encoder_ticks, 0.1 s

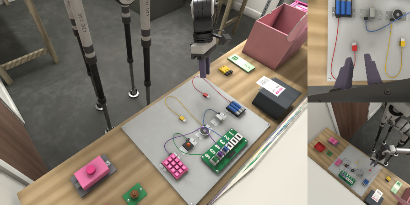R joints -102 80 85 140 107 82 -65, 592 167 109, 39 0 -92, 44 -88 18, 23. Torso joints 636. Base. Camera 982 -265 632, -53 30 -79, 47 88 2
892,2956,3020,3640,3267,2985,1304,23,636,0,0,2048

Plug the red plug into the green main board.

846,2940,3110,3687,3408,2936,1365,23,636,0,0,2048
